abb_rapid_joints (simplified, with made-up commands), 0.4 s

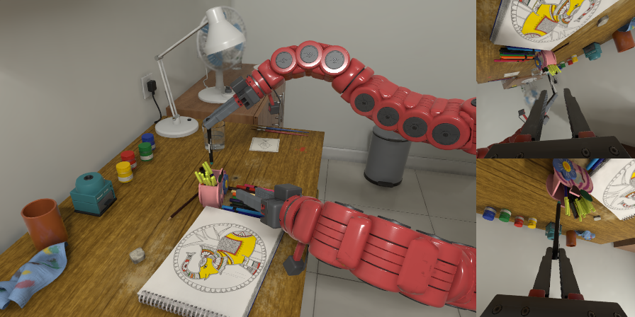R joints -6 26 14 11 42 -26 -35, 882 -179 224, 74 36 -57, -42 91 2, 12. L joints 27 9 -28 27 10 -33 -69, 721 37 184, 68 -66 -30, 73 65 21, 32. Torso joints 552. Camera 595 562 578, 24 -83 -50, -96 -27 -2
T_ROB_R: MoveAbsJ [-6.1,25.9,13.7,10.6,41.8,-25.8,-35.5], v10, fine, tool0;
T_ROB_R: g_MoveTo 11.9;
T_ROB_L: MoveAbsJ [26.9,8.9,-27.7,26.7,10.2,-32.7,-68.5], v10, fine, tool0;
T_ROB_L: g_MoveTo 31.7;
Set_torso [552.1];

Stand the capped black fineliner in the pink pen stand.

T_ROB_R: MoveAbsJ [-5.9,25.5,13.4,10.5,41.5,-25.3,-36.3], v30, fine, tool0;
T_ROB_R: g_MoveTo 0.0;
